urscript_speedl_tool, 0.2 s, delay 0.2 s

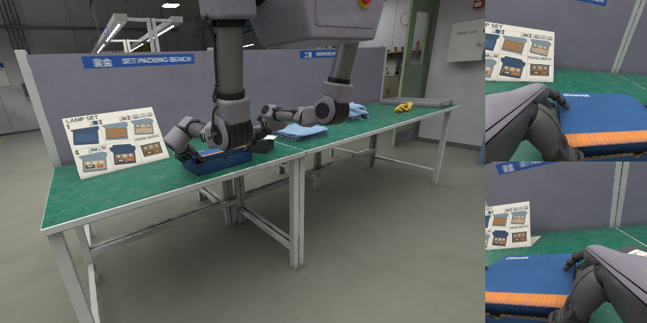R -27 337 1187, -65 73 -21, -38 -7 92, 50, tips 14 1 124, 24 90 126, 5 43 74, -11 40 66, -27 37 59. L -226 337 1058, 45 74 50, 69 7 -72, 51, tips 14 0 124, 24 -90 125, 5 -44 74, -11 -40 66, -27 -37 59. Base. Camera 410, -2 33 94, 100 7 0

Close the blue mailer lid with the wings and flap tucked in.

speedl(in_tool([-0.014, -0.013, -0.011, 0.33, -0.37, -0.39]), a=5) # right
rq_move(123) # right
set_thumb([0.000, 0.007, -0.001]) # right
set_index([0.000, 0.000, 0.000]) # right
set_middle([0.000, 0.000, 0.000]) # right
set_ring([0.000, 0.000, 0.000]) # right
set_little([0.000, 0.000, 0.000]) # right
speedl(in_tool([-0.016, 0.011, -0.016, -0.35, -0.40, 0.40]), a=5) # left
rq_move(123) # left
set_thumb([0.003, -0.005, 0.005]) # left
set_index([0.000, 0.000, 0.000]) # left
set_middle([0.000, 0.000, 0.000]) # left
set_ring([0.000, 0.000, 0.000]) # left
set_little([0.000, 0.000, 0.000]) # left
set_base([0.000, 0.000, 0.00])
